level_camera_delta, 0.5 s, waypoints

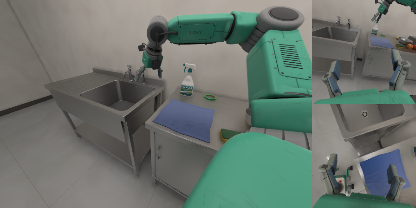R -39 171 521, -21 91 36, 87 0 50, 114. L -363 218 109, 47 18 86, 84 -37 -39, 116. Base. Head -45 32. Camera 570, 0 53 85, 100 0 0

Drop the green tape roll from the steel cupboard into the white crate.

R498500499500500500500 L499500499500500500500 B493481517 E501500
